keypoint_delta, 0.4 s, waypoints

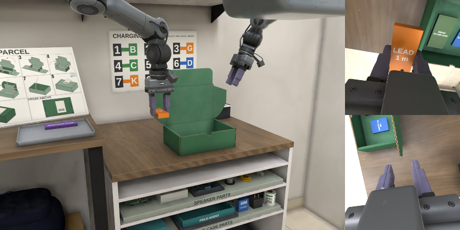R 261 182 1265, -43 88 -20, -39 1 92, 35. L -49 253 1024, 0 100 0, 92 0 40, 41. Base. Camera 414, 0 25 97, 100 1 0

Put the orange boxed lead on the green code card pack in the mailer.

R500500500 L599577550497500499505500503
